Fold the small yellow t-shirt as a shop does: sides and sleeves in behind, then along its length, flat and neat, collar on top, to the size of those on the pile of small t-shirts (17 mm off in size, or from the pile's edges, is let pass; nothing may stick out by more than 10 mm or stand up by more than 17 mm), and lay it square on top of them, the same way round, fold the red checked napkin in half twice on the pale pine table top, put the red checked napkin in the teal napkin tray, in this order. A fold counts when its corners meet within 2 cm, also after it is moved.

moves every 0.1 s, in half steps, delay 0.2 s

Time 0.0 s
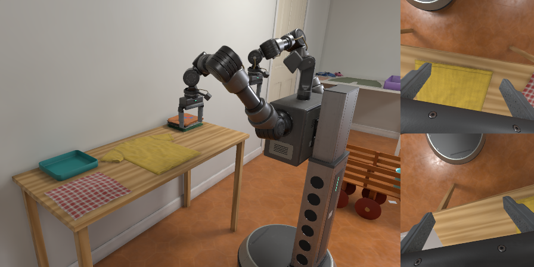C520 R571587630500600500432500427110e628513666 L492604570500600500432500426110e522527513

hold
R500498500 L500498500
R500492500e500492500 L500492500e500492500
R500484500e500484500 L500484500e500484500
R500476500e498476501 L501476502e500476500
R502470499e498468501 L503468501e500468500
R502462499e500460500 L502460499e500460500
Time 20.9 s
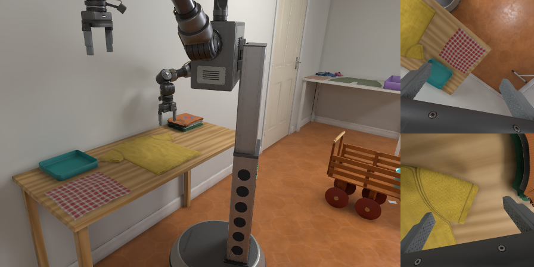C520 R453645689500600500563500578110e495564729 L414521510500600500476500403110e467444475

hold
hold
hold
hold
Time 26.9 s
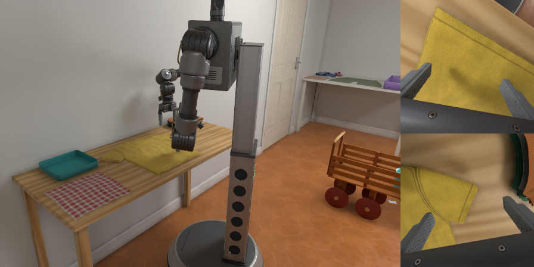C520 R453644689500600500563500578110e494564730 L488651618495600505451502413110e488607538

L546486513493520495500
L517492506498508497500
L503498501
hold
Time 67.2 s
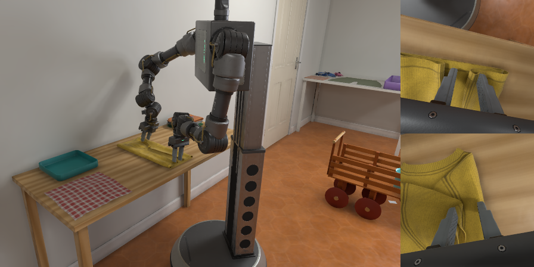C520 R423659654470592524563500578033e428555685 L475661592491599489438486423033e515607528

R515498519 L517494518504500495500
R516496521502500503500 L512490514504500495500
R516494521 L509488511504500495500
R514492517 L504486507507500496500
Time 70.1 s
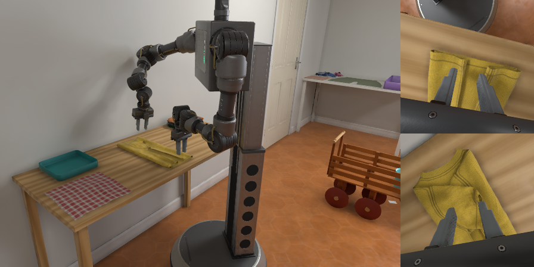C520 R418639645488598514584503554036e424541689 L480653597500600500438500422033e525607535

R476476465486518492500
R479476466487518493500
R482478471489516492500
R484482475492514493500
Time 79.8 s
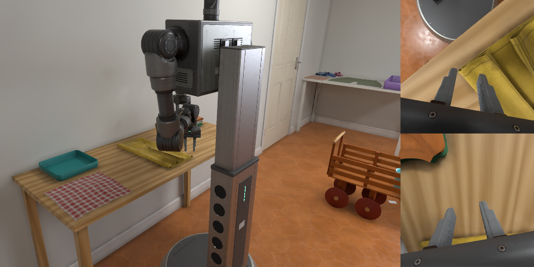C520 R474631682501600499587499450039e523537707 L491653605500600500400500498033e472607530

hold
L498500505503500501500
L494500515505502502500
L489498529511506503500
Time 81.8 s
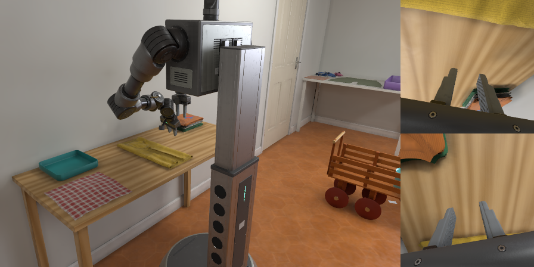C520 R474631682501600499587499450039e523537707 L459646650511587548424476561033e411576566

L374474471473512506500e434392530
L370466467472506507500e445394524
L369456463472500507500e452392520
L376448461472494507500e460396515
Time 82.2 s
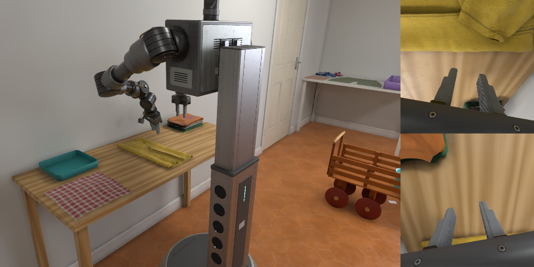C520 R474631682501600499587499450039e523537707 L434641644511594531432484571033e397554572

L386444460473490506500e469406510
L396440461477488504500e474416503
L412442464480488504500e481424503
L426448470484488504500e487436505
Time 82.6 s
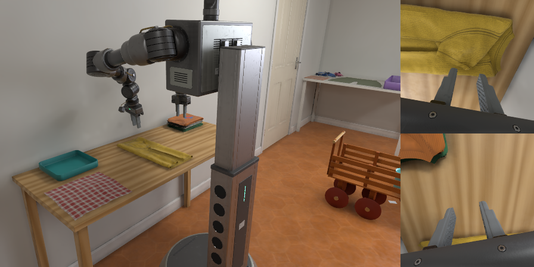C520 R474631682501600499587499450039e523537707 L410630636507599514428495569033e389535574

L443456476488490502500e490452499
L460466481489492501500e495466498
L475478489494494501500e497478504
L490490494
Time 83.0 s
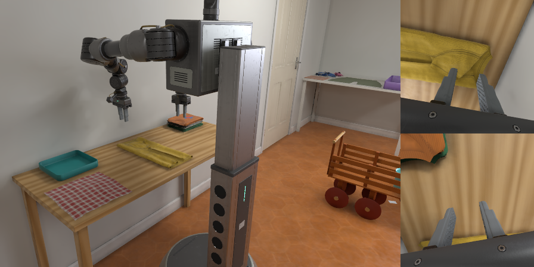C520 R474631682501600499587499450039e523537707 L397621631504600505423500564033e387524573

hold
hold
hold
R500506500 L500508500
R500520500e500520500 L500522500e501520502
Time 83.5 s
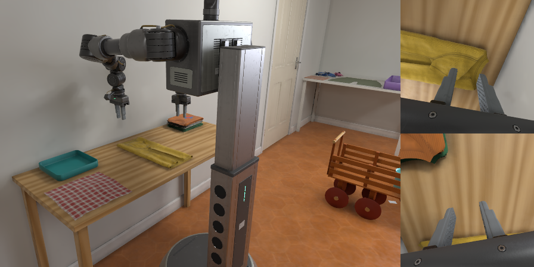C520 R474631682501600499587499450039e523537707 L396619631504600504422500563033e387523573

R500538500e500538500 L500538500e501538502
R500550500e500550500 L500550500e501550502
R500554500e499552498 L498554501e501552502
R500552500e499550498 L500552500e501552502
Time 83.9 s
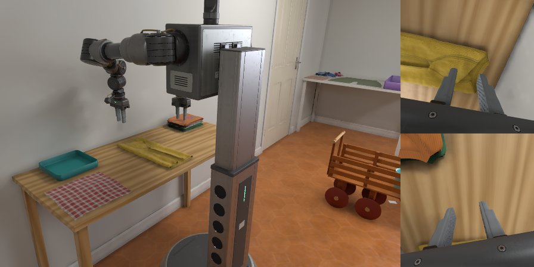C520 R474638682501600499587499450039e523544707 L396626631503600504422500563033e387529574

R500542500e500542500 L502542499e500544500
R500530500e501534502 L502530499e499534498
Re501520502 Le497518499
hold
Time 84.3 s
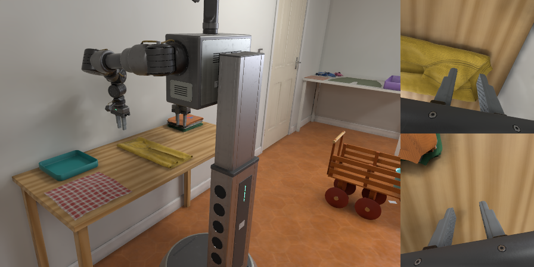C520 R474647682501600499587499450039e523553707 L396636631503600504422500563033e387538574

hold
hold
hold
R499502498
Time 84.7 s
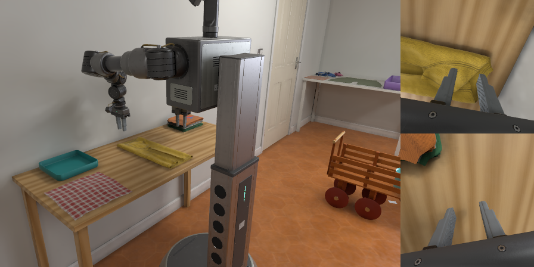C520 R474647682501600499587499450039e523553707 L396636631503600504422500563033e387539573

R493500495 L498502501
R484500493 L498504501
R475500491500502500500 L498508501
R466500489498502501500 L497510504
R456500486498504501500 L496512505
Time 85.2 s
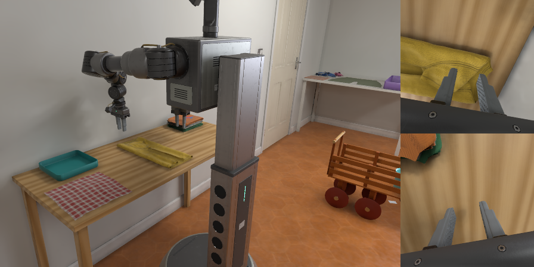C520 R472647681501600499587499450039e520554706 L396636631503600504422500563033e387540574

R446500482 L497514506500500500503
R441502480499504503500 L497514506
R438500479 L495516507
R436502480499504503500 L495516507
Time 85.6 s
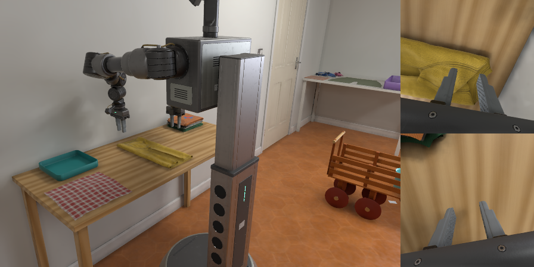C520 R463647678500600498585499448039e511555702 L395639632504600504422500563033e388541575

R435502481499504503500 L495516507
R435502481498504501500 L495516507
R437502482498504501500 L495516507
R436502483497504504500 L495518507
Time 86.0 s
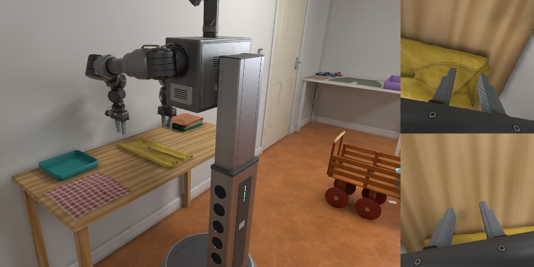C520 R450648674498600498584500445039e501556696 L394642633504600504422500563036e390544577

R436502483 L494516506
R436502483499504503500 L495516507
R437504485500506500500 L496516509500500500503
R438506487500506500500 L495516507
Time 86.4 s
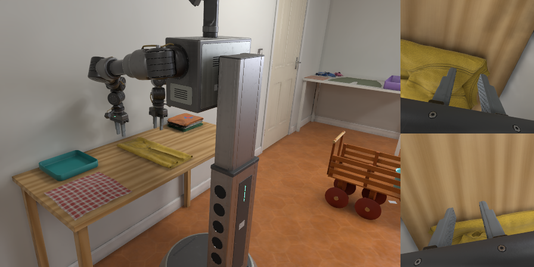C520 R436648670497600496583500444039e490557688 L393646635504600504422500563036e392546579

R438508487500506500500 L495516507
R443510488 L494514506
R446510489501504502500 L497514506
R454510491501504502500 L496512505
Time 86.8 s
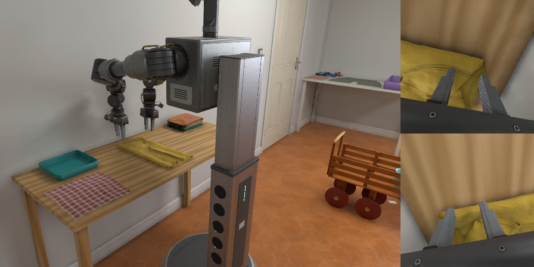C520 R423650668497600495580499440039e479557677 L392649637504600504422500563039e395549581

R462508494500504500500 L497510504
R470506496 L497508504
R477504496
R487502498501502502500 L499502503
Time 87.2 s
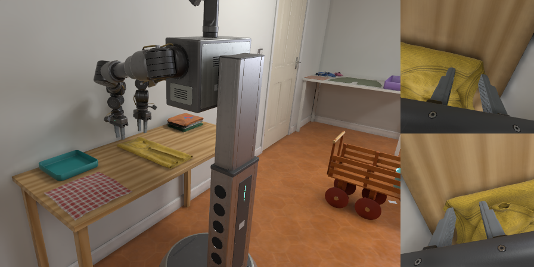C520 R415652666497600495578499438039e471558665 L391652638504600504422500563039e397551582

hold
hold
hold
hold
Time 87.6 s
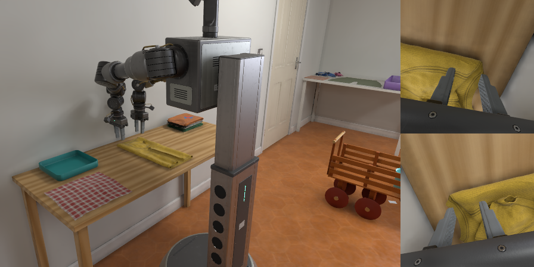C520 R412652666497600496578500437039e470558662 L391652638504600504422500563039e397551583

R502504499 L500504500
R502510499 L502510499498500501500
R504516500502500499500 L503518498
R504520500 L503520498
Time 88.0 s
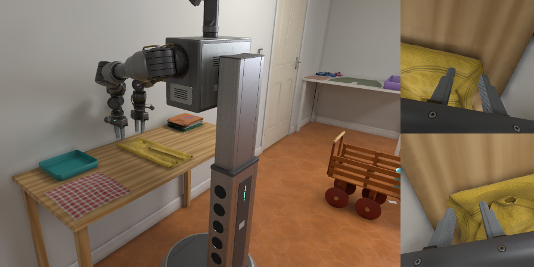C520 R412653666496600496578500437039e470558662 L391653638504600504422500562039e398552583

R504524500 L503524498499500503500
R503524496502500499500 L504524500
R503524498 L504524500
R504522500e491514480 L502522499
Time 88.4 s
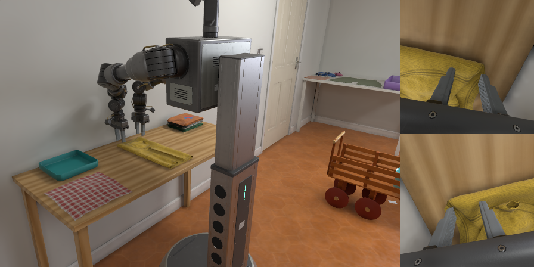C520 R413657666497600496578500437039e469561659 L391657638502600503422500563039e400555584

R504518500e492512482 L503518498
R502512499e493510483 L503514501
R500506500502500499500e495504491
L502504499498500501500
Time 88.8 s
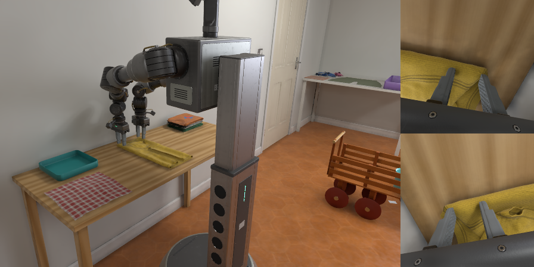C520 R414661666498600497578500437039e468564655 L392661638502600503422500562039e402558585

hold
L500498500
hold
hold
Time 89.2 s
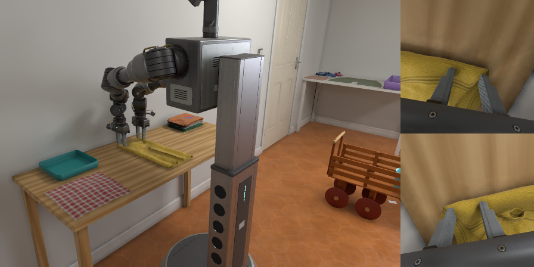C520 R414662666498600498578500437039e468564655 L392662638502600502422500563039e403559586

hold
R502504499 L500502500
R502506499 L500506500
R500506500 L500506500
R500504500 L500506500
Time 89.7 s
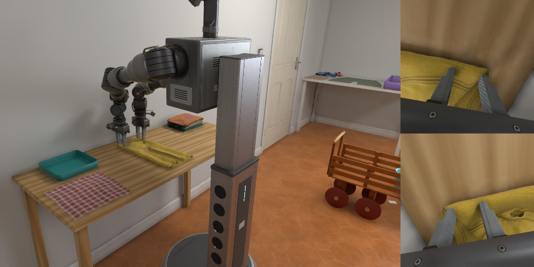C520 R414663665498600498578500437039e468564654 L392662638502600502422500562039e403559586

R499506498 L500506500
R500506500 L502506499
R500506500 L500504500
R500506500 L500504500
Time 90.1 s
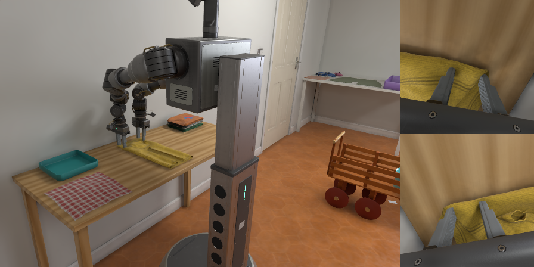C520 R414664665498600498578500437039e467565651 L392664638502600502422500563039e404560586

R499506498 L500506500
R500506500 L500506500
R500506500
L500504500
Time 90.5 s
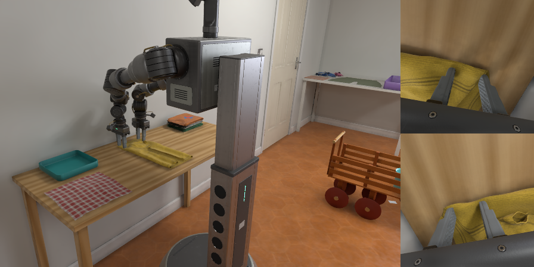C520 R414664665498600498578500437039e467566649 L392664638502600502422500563039e405561586

hold
R500506500 L500506500
hold
hold
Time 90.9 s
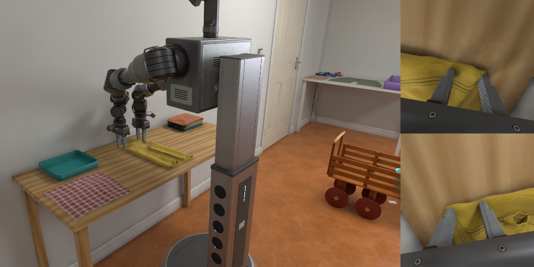C520 R414665666498600498578500437039e466567648 L392665638502600502422500563039e405561586

hold
L500506500
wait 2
R501506497498500501495 L502506499500500500495
R503506496 L503506498
R505504497500500500490 L505506497500500500493
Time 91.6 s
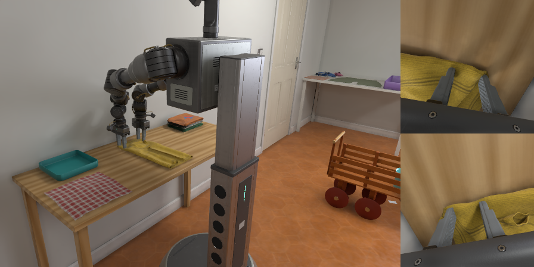C520 R414665665498600498578500437037e467567649 L392665638501600502422500563036e405561586

R505506497499500498495 L505506497
R505506497499500498497 L505506497502500499496
R506504494 L504506495
R507506496500500500490 L504506495500500500495
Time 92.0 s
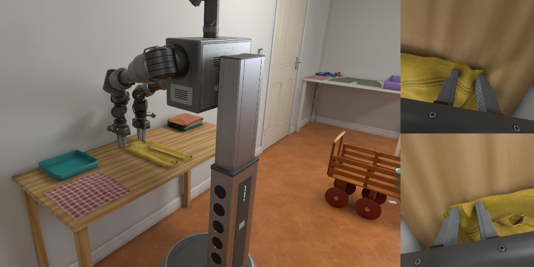C520 R415665665498600497578500437028e467566651 L393665637501600503422499563025e404561585

R507506496 L507506496
R507506496500500500497 L507506496499500498495
R507506496 L506506494
R507506496500500500494 L504506495500500500495
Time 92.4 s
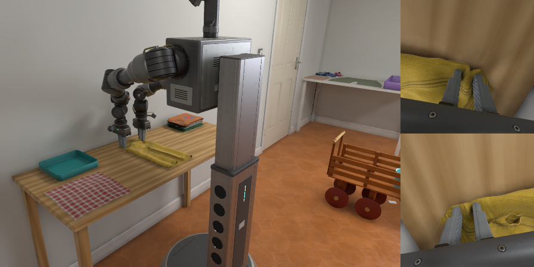C520 R416665664498600498578500437017e469566656 L394665636501600502422500563016e402561584

R507506496 L504506495
R507506496499500498496 L504506495500500500495
R507506496499500498500 L506506494
hold
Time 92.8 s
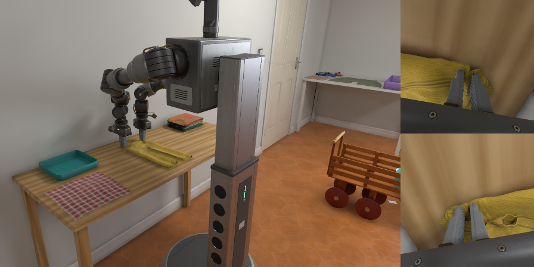C520 R417665663498600498578500437007e471566659 L395665636501600503422499563007e401560584

L503506496
R503506498
hold
hold
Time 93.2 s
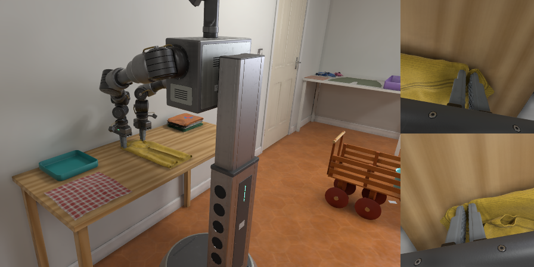C520 R417665663498600498578500437007e471566660 L395665635501600503422499563007e401560583

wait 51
R503500498 L501500497499500498500
R503492498497500499500 L503492496
R503482498 L503480498499500498500
R504470500498500501500 L503470498
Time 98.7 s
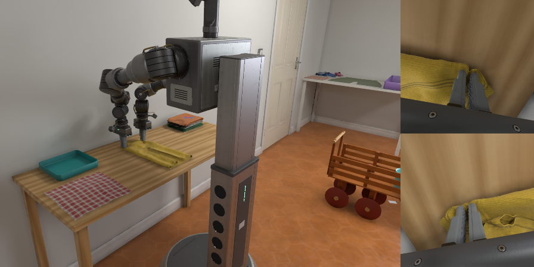C520 R417664663498600497578500437006e472565661 L396664635502600503422500563007e400560583

R505462497498500501495 L505462497501500497500
R509458495 L508458493
R510458492 L510456492
R511458491 L510460490
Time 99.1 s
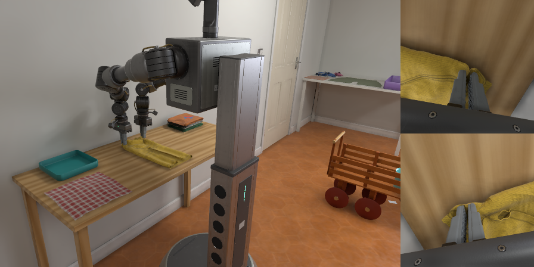C520 R418657662498600496578499437003e474562668 L397657634503600503422501563006e396555580

R515458490 L515460490
R518460488498500501500 L518460488
R520460487 L520460487502500499500
R521462484e513474527 L521464484
